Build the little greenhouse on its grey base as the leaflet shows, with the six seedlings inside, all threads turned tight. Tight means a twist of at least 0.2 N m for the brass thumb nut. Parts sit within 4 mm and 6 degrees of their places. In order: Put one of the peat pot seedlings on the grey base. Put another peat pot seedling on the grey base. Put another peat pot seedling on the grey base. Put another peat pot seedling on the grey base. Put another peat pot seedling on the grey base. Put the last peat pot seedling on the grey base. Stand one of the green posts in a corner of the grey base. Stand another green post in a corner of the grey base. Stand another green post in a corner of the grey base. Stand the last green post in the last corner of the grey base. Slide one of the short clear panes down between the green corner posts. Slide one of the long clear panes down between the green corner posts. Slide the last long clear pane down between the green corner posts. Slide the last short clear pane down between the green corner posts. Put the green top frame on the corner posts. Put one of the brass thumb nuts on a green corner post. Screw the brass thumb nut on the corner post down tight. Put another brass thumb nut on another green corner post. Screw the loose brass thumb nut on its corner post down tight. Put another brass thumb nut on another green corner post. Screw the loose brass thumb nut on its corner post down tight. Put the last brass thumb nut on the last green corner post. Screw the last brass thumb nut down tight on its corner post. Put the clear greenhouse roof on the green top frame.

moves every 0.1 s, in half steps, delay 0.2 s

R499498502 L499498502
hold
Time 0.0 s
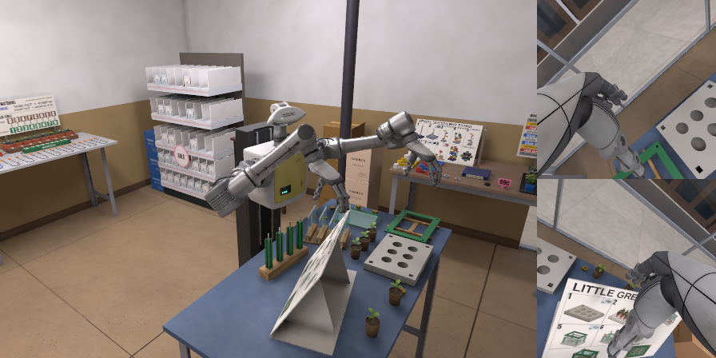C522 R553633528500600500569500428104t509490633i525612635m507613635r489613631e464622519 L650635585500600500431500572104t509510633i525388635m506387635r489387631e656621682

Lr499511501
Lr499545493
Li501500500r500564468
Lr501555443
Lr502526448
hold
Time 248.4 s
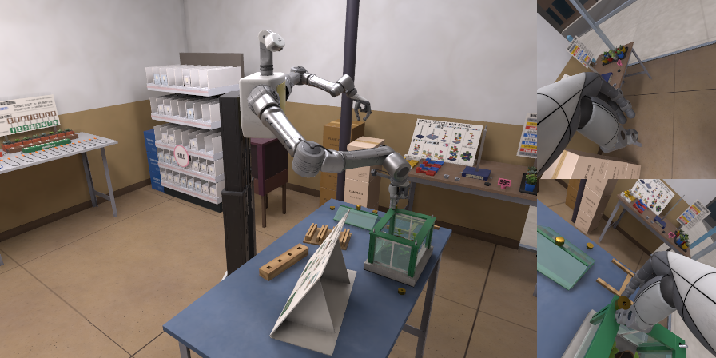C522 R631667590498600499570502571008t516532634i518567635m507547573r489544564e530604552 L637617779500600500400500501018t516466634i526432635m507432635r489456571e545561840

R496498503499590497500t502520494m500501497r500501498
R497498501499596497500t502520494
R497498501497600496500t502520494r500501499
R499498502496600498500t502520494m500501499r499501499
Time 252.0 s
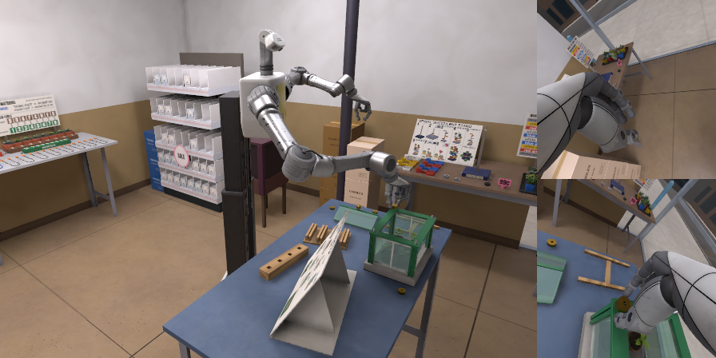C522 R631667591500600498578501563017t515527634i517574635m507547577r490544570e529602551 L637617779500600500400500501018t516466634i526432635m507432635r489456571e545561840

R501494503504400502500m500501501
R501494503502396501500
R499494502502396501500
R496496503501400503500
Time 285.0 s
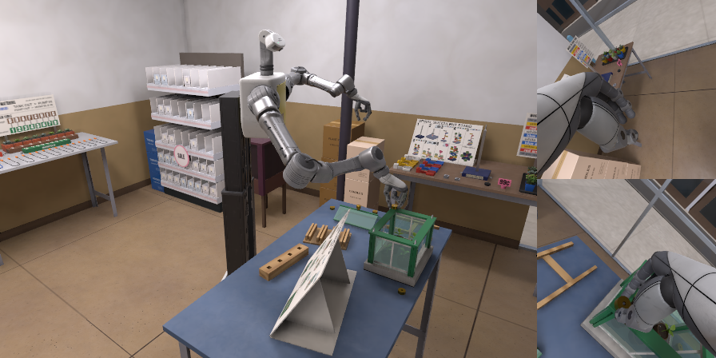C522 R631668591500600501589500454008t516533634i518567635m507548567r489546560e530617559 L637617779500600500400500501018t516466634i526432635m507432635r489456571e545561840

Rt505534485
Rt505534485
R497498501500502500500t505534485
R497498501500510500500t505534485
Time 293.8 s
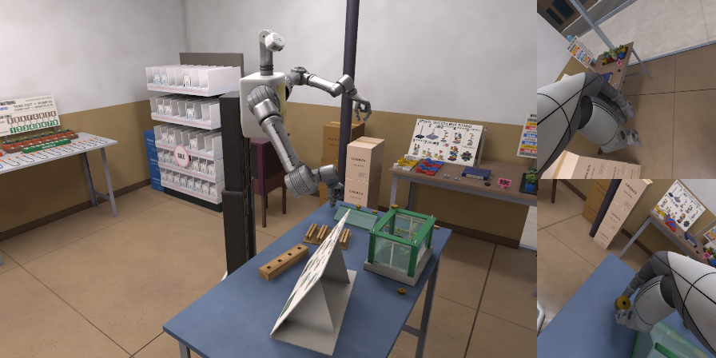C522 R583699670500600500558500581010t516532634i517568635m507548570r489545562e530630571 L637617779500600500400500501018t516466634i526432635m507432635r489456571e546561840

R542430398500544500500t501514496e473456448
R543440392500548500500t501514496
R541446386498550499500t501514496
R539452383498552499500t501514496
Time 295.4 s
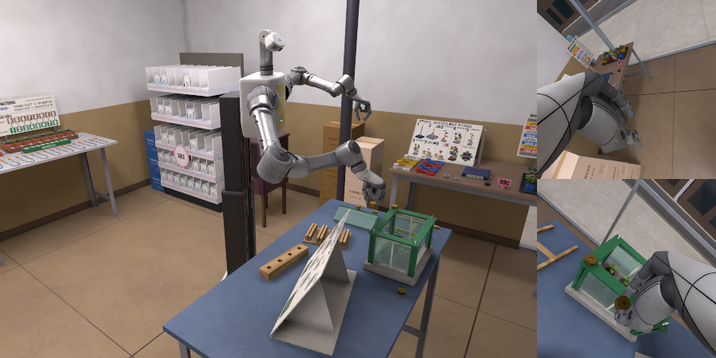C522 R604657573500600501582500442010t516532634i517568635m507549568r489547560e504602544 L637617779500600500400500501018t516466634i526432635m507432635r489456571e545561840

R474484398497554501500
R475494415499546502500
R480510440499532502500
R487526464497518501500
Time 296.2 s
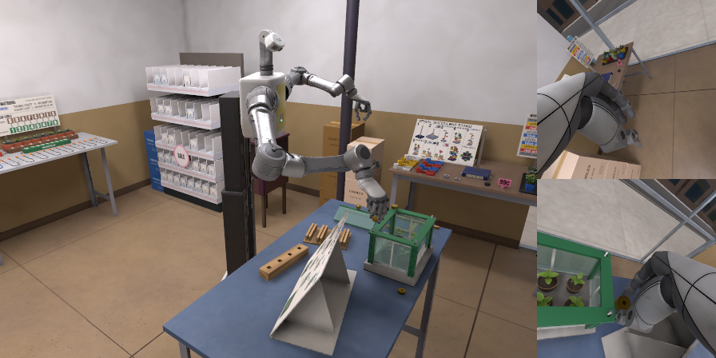C522 R598658543499600500541500409010t516532634i517568635m507549568r489547560e501601543 L637617779500600500400500501018t516466634i526432635m507432635r489456571e545561840

hold
R497500501
R497504501
R497508501
R496508500501500498500
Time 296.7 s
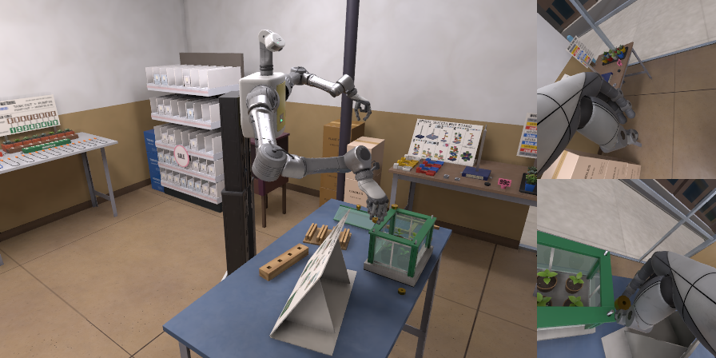C522 R598658544499600500541500409010t516532634i517568635m507549568r489547560e501602543 L637617779500600500400500501018t516466634i526432635m507432635r489456571e545561840

R495508502
R496508503
R496510503
R497510501e502502501
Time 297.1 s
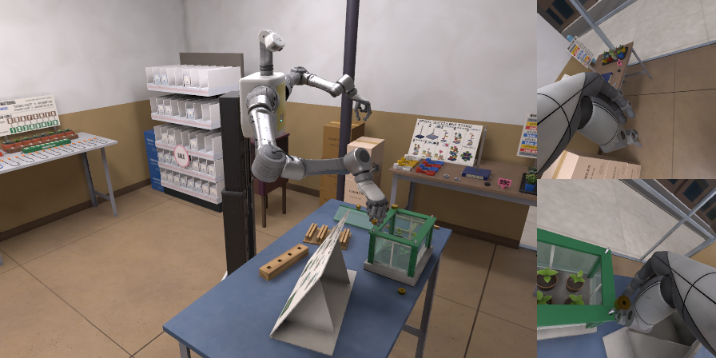C522 R597660544500600500541500409010t516532634i517568635m507549568r489547560e500603544 L637617779500600500400500501018t516466634i526432635m507432635r489456571e545561840

R497508501e502502501
R497506501e502502501
R497508501
R497508501
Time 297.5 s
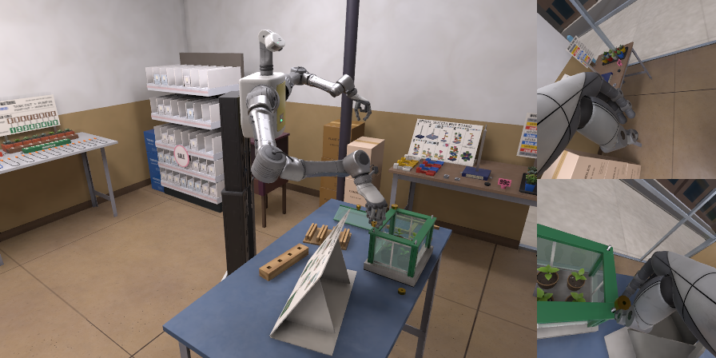C522 R597663544500600500541500409010t516532634i517568635m507549568r489547560e500603544 L637617779500600500400500501018t516466634i526432635m507432635r489456571e545561840

R497510501
R497510501
R498508499
R498508499
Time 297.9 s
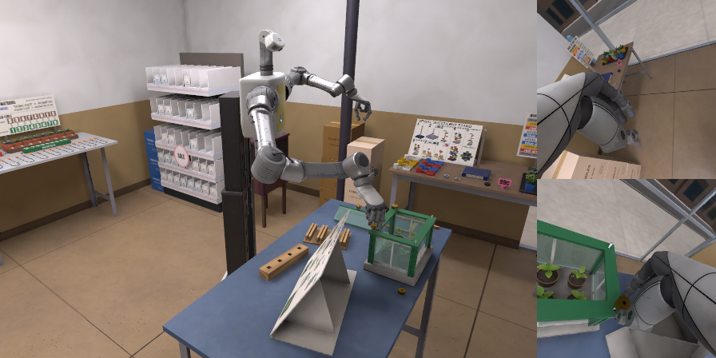C522 R597665544500600500540500409010t516532634i517568635m507549568r489547560e500604544 L637617779500600500400500501018t516466634i526432635m507432635r489456571e545561840

R497508501
R497504501
hold
hold
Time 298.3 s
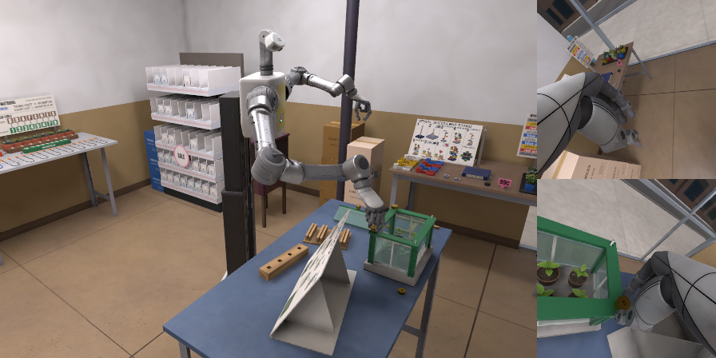C522 R597667544500600500541500409010t516532634i517568635m507549568r489547560e500605545 L637617779500600500400500501018t516466634i526432635m507432635r489456571e545561840

R497500501501506498500t502519494i502482494
R497500501501516498500t502520494i503481494
R498500499500530500500t502520493
R498500499499540502500t502520494
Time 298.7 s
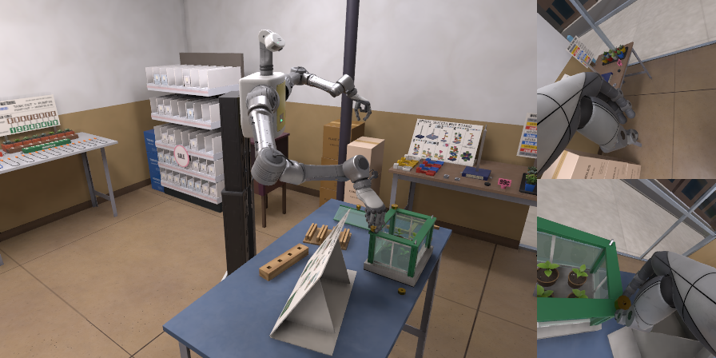C522 R597667544501600501533500405009t516533634i516568635m507549568r489547560e501607545 L637617779500600500400500501018t516466634i526432635m507432635r489456571e545561840

R499500502499544502500t502520494
R499500502500540500500t502519494e539524520
R497500501500524500500t502520494
Rt502519494
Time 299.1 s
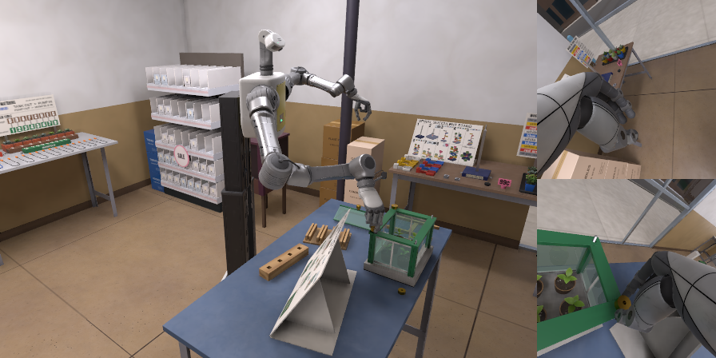C522 R597667544501600500506500400009t516533634i517568636m507549568r489547560e508613550 L637617779500600500400500501018t516466634i526432635m507432635r489456571e546561840

Rt502519494
Rt502519494
Rt502515496i502486496
Rt501505499i501495499
R498500499500502500500t500499500i500501500
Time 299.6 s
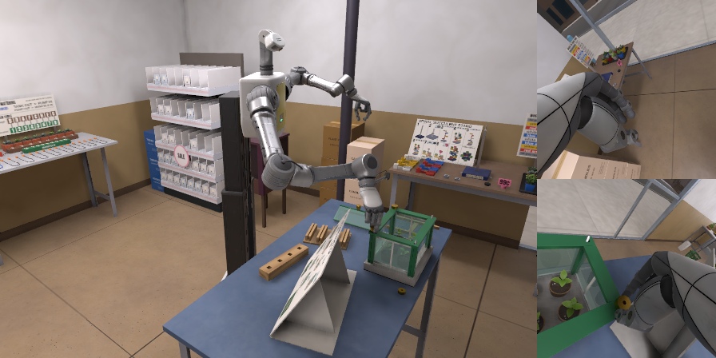C522 R597667544501600500503500400009t516533634i517568636m507549568r489547560e509613550 L637617779500600500400500501018t516466634i526432635m507432635r489456571e545561840

hold
Rt500499500i500501500
hold
Rt500497500i500503500
Rt499494500i499506500m500499504r500499503
Rm500499506r500499506
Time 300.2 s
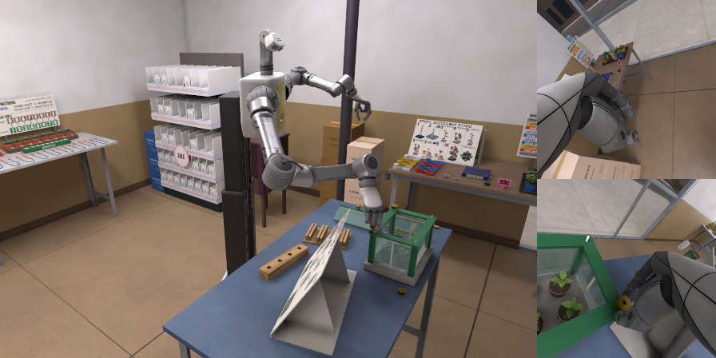C522 R597667544500600500502500400014t515529634i517571636m507549568r489547560e509613550 L637617779500600500400500501018t516466634i526432635m507432635r489456571e545561840

Rt500498500i500503500m500500506
Rm500500504r500499506
Rr500498505
Rm500500502r500498504
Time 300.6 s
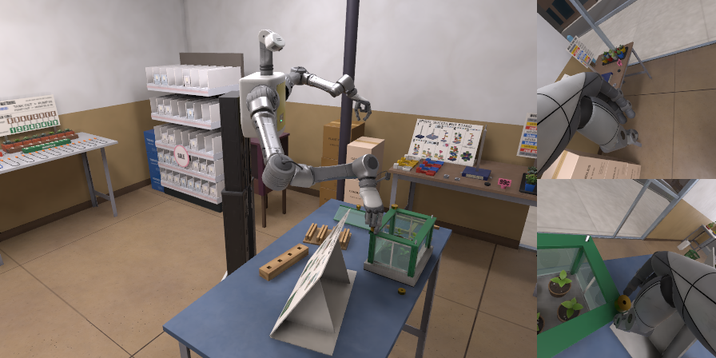C522 R597667544500600500502500400019t515526634i517576636m507548574r489545568e509613550 L637617779500600500400500501018t516466634i526432635m507432635r489456571e545561840

Rm500500502r500499503
Rm500500502
Rm500500502
Rm500500502
Rm499500502
R499498502m499500502e511468483
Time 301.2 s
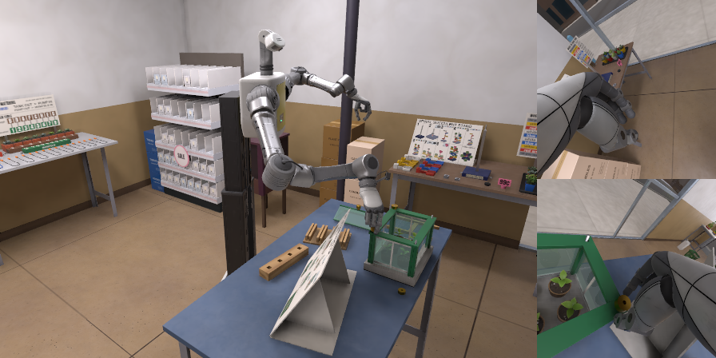C522 R597667544500600500502500400019t515526634i517576636m507548577r489544571e509613550 L637617779500600500400500501018t516466634i526432635m507432635r489456571e545561840

Re518436469
R498498499m500500502e521424468
Re523426474
Re525428479
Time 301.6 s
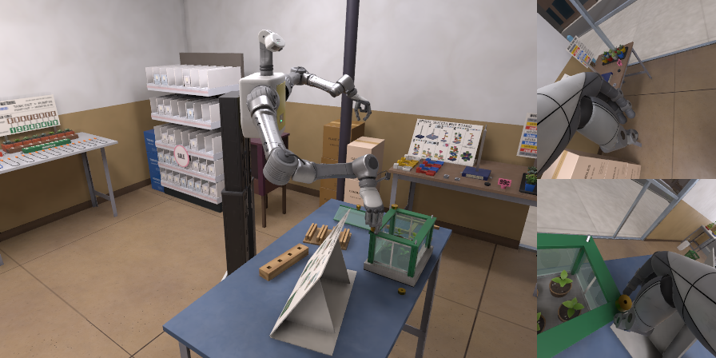C522 R597667544501600500502500400019t515526634i517576636m506547580r489544571e512602545 L637617779500600500400500501018t516466634i526432635m507432635r489456571e545561840

Re526432484
Re529432488
Re531434492
Re530440495
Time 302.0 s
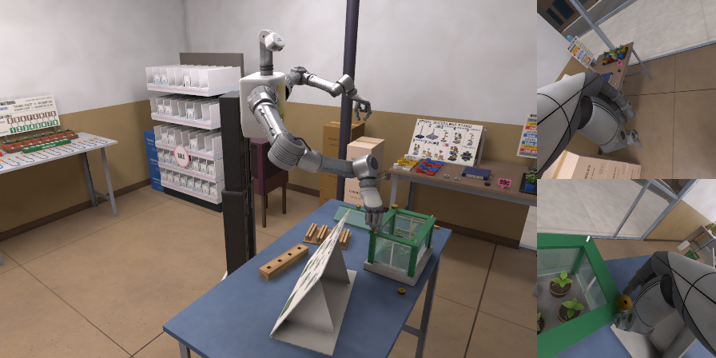C522 R597667544501600500502500400019t515526634i517576636m507547580r489544571e517587541 L637617779500600500400500501018t516466634i526432635m507432635r489456571e545561840

hold
hold
R496500500
hold
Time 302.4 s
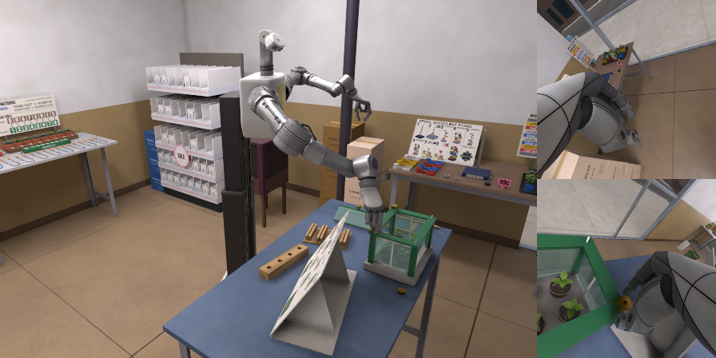C522 R597667544501600500502500400019t515526634i517576636m507547580r489544571e520580541 L637617779500600500400500501018t516466634i526432635m507432635r489456571e545561840

hold
R498492499500492500500i499498499e503490499
R499488497500482500500t500501500
R499490497500464500500
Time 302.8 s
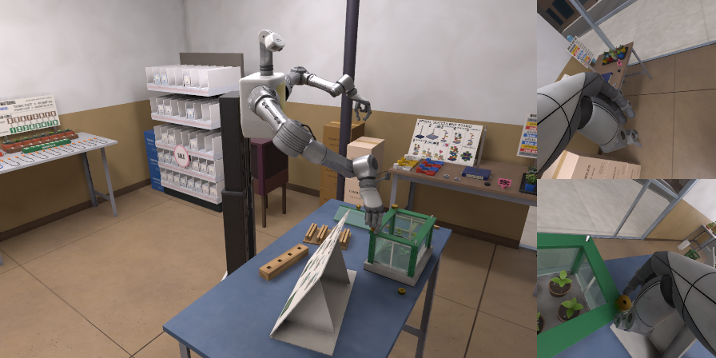C522 R597667544500600500504500400019t515526634i517576636m507547580r489544571e520579540 L637617779500600500400500501018t516466634i526432635m507432635r489456571e545561840

R498496499500444500500
R497498501501426498500
R496500500501422498500
R496498500501448498500e470478493
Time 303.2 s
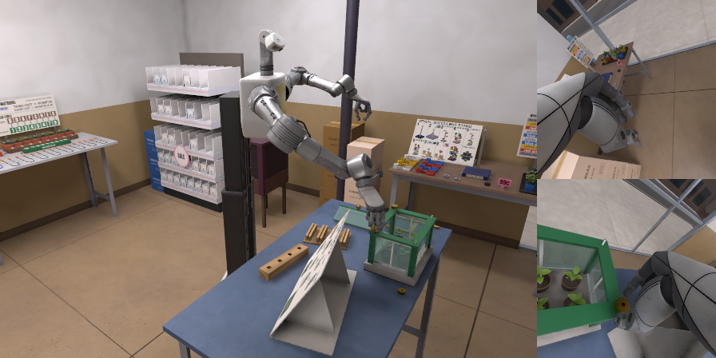C522 R597666544500600500549500413017t515527634i516574635m507547580r489544571e512574538 L637617779500600500400500501018t516466634i526432635m507432635r489456571e545561840

R497498501501480498500
hold
hold
hold
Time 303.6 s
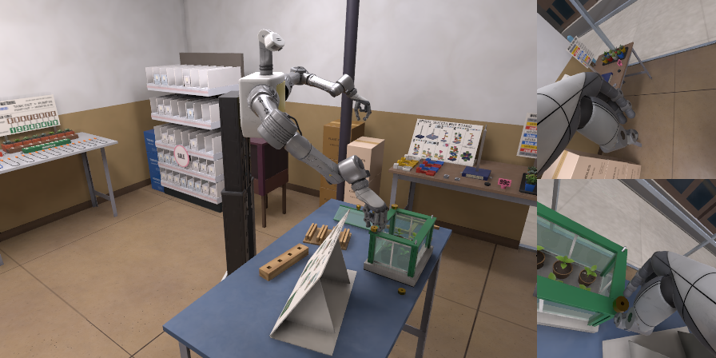C522 R597666544500600500562500421017t515527634i516574635m507547580r489544571e508571537 L637617779500600500400500501018t516466634i526432635m507432635r489456571e546561840

hold
R498502499t500503500i500498500
R498504499t501504500i500497500
R500502500500502500500t501504500i500497500
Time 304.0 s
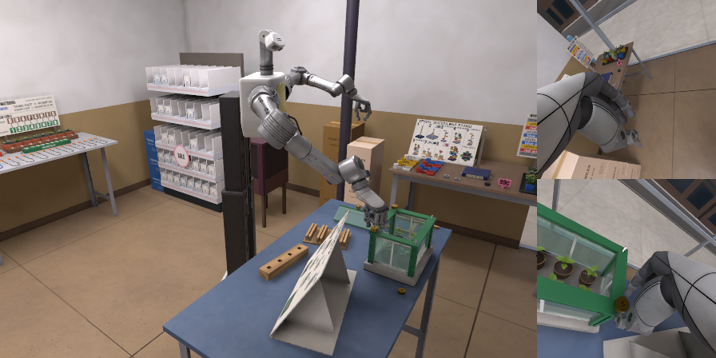C522 R597666544500600500562500421017t515528634i516574635m507547580r489544571e508571537 L637617779500600500400500501018t516466634i526432635m507432635r489456571e545561840

Rt501504500i500496500
Rt500499500
Ri500496500
R497498501500504500500i500496500
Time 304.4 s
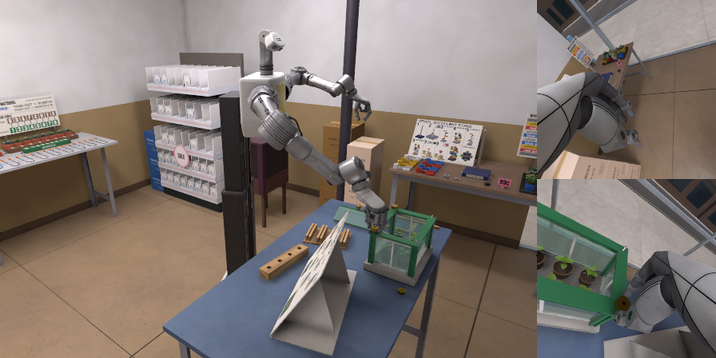C522 R597667544500600500561500421012t515531634i516570635m507547580r489544571e508571537 L637617779500600500400500501018t516466634i526432635m507432635r489456571e546561840

R497500501500510500500i500496500
R497500501500532500500t500501500i500499500
R498498499500556500500t501509498i501493498m500500498r500500499
R499498502500570500500t501517496i502486495m500500496r500500497e552528513
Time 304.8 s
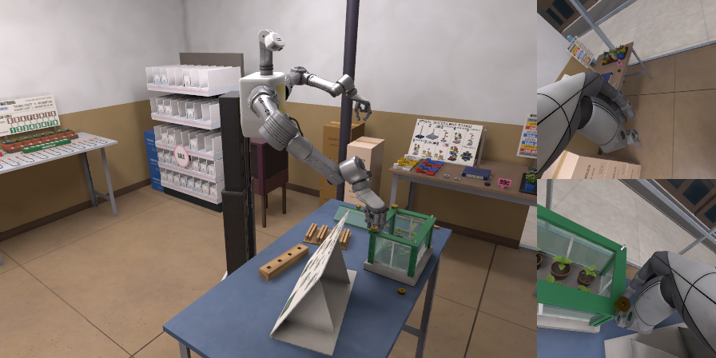C522 R597667544500600501551500414012t515529634i517568636m507547580r489544571e510573538 L637617779500600500400500501018t516466634i526432635m507432635r489456571e545561840

R499498502500578500500t502521494i503482493
R497498501499580502500t502519494m500500497r500500497
R497498501499582502500t502520494i503482494m500500497r500500497e564530524
R497498501499582502500t502520494m500500497r500500497
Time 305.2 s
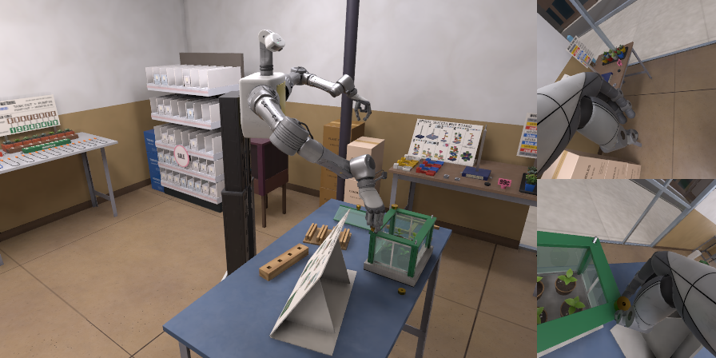C522 R597667544501600501498501400009t515531634i517566635m507548577r489544568e520579541 L637617779500600500400500501018t516466634i526432635m507432635r489456571e545561840

R499498502499576502500t502519494m500500497r500500497
R499498502500546504500t502519494m500500497r500501497
R498498499501518503500t502519494m500500497r500501497
R498498499t502519494m500500497r500501497
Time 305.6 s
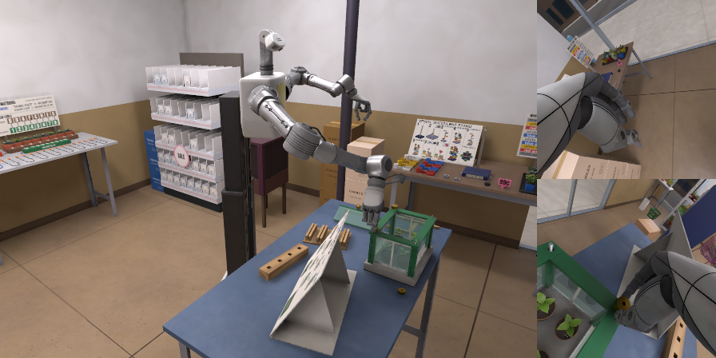C522 R597667544501600501450501413009t516532634i517567635m507548573r489544565e530584545 L637617779500600500400500501018t516466634i526432635m507432635r489456571e545561840

Rt502519494m500500497r500501497
Rt501514496i502486495r500501499
Rt500505499i500495499m500500501r500500501
R498498499500498500500t500499500i500501500
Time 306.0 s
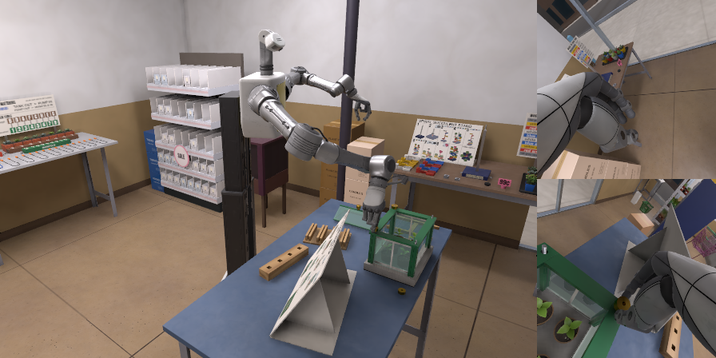C522 R597667544500600501449501414009t516532634i517567635m507548570r489545561e530584545 L637617779500600500400500501018t516466634i526432635m507432635r489456571e545561840

R497496501
R497494501498492499500t500499500
R497494501498468499500i500500499
R498496499500444500500t500497500i500502500
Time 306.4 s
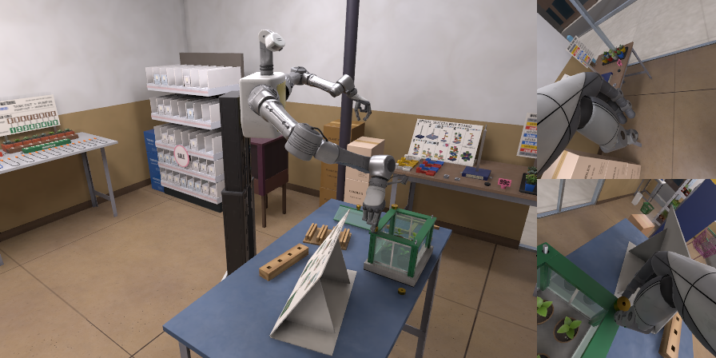C522 R597666544500600500452501413012t515530634i517569635m507548571r489545563e530584545 L637617779500600500400500501018t516466634i526432635m507432635r489456571e545561840

R497498501500422500500t500497500i500504500e455472479
R496498500501408498500i500503500
R496498500501400498500t500499500i500503500m500500502r500499503
R497498501501400498500r500499506e434456479
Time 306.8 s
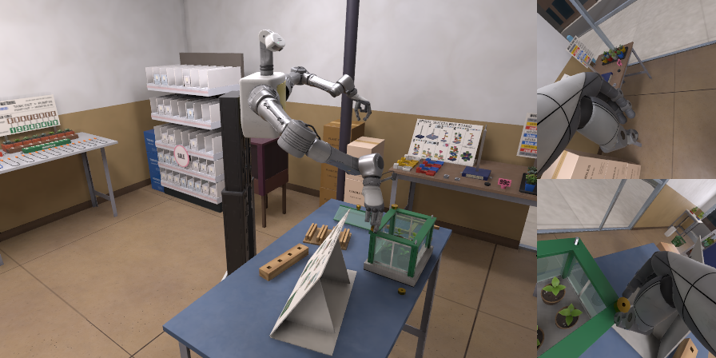C522 R597666544500600500513500401017t515527634i517572635m507548571r489545563e520578540 L637617779500600500400500501018t516466634i526432635m507432635r489456571e545561840

R497500501501400498500m500500502r500499506
R498498499502400496500i499501500m500500502r500499505
R496498500502404496500m500500502
R496498500502416496500m500500502r500500502
